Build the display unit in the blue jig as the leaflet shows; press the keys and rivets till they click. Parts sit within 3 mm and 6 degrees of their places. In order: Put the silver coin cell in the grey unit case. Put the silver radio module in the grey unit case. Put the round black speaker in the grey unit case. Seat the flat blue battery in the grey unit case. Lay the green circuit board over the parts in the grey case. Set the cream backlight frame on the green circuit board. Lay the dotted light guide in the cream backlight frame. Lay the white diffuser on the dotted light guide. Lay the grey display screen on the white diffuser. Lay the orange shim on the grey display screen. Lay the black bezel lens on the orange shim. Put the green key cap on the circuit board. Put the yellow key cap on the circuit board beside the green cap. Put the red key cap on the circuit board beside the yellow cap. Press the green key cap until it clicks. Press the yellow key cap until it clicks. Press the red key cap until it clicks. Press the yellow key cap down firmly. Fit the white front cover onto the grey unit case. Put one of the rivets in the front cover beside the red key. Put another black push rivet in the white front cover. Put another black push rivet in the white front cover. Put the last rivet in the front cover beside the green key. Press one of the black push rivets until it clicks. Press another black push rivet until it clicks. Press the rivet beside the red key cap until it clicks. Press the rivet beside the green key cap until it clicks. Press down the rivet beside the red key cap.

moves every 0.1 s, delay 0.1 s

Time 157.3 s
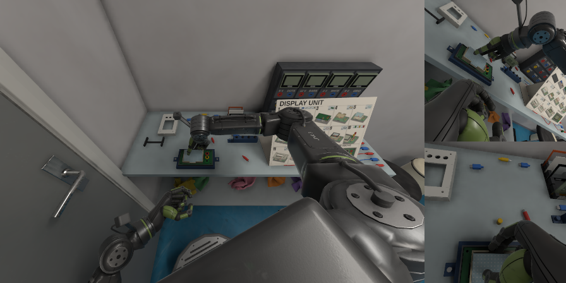C549 R473634348458588479537537585032t515524624i524570625m506571625r490540566l478539560e561575329 L483618286597519516520476405010t517471606i518435608m506457574r490460566l479461560e432623182 E475549

hold
hold
hold
R500499498
hold
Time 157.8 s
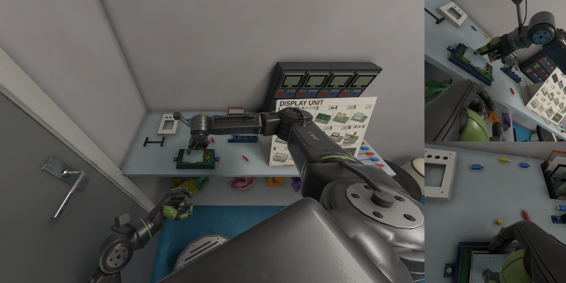C550 R473634349458588479537537585032t515524624i524570625m506571625r490540566l478539560e561575329 L483618286597519516520476405010t517471606i518435608m506457574r490460566l479461560e432623181 E475549

Rm500499500
hold
hold
R500499501
R500499503m499500500
